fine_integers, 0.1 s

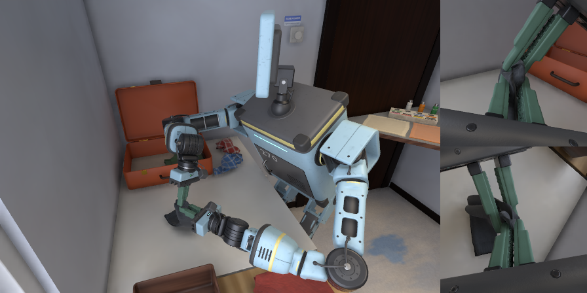R 530 -62 175, 35 13 -93, 87 33 37, 4. L 526 -54 150, 36 -93 0, -93 -36 -3, 12. Base. Camera 792 557 773, -50 -71 -50, -81 59 -3
53022,-6205,17539,16455,23742,4501,388,52637,-5431,15019,14609,-10376,14953,1181,0,0,0

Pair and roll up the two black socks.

52825,-6119,18049,16575,23967,4234,0,53011,-5208,14812,14722,-10331,15013,13,5,-1,-2
